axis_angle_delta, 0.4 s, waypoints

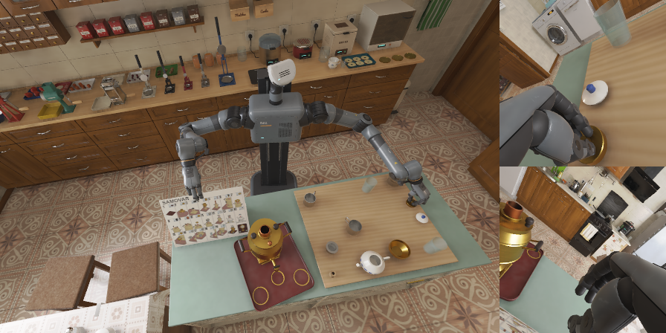R 503 -372 343, 18 3 -98, 97 17 18, 28, tips 17 25 123, 26 69 125, 6 69 124, -13 40 66. L 416 742 40, 0 1 -100, -74 -67 -1, 7, tips 17 -35 125, 24 -57 125, 6 -61 125, -13 -40 67. Base. Camera 1034 -65 1238, -60 -7 -80, -1 100 -8

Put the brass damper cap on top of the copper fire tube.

right position: 0.0 -0.1 0.1; gripper: 2.7; thumb: 0.0 0.0 0.0; index: 0.0 -0.1 0.0; middle: 0.0 0.0 0.0; ring: 0.0 0.0 -0.1
left position: 0.0 0.0 1.5; rotation: -0.48 -0.66 -0.58 0.6; gripper: 0.0; thumb: 0.1 -1.5 -0.5; index: 0.0 0.6 -0.3; middle: 0.0 0.8 -0.3; ring: 0.0 0.0 -0.3
base: 0.0 0.0 0.0
